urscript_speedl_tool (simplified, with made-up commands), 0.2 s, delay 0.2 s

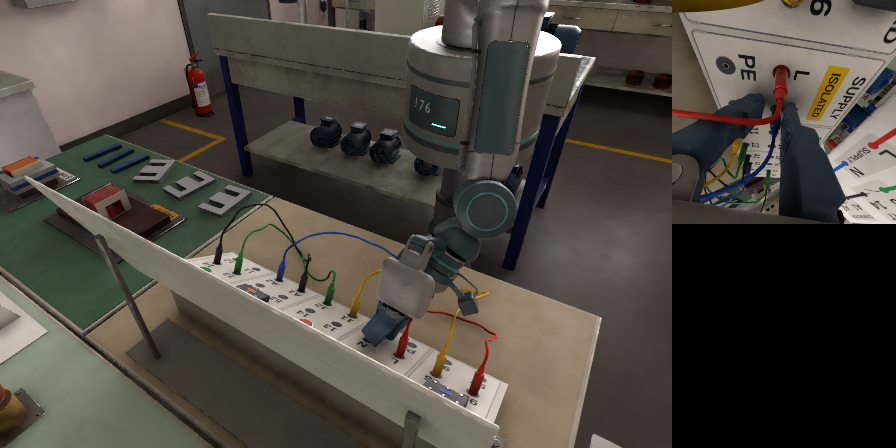R 41 521 409, -58 78 -21, -56 -58 -60, 25. Camera 1418, -2 60 80, 100 4 0

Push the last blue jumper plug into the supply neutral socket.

speedl(in_tool([0.002, 0.009, -0.182, 0.00, 0.00, 0.00]), a=5)
rq_move(184)
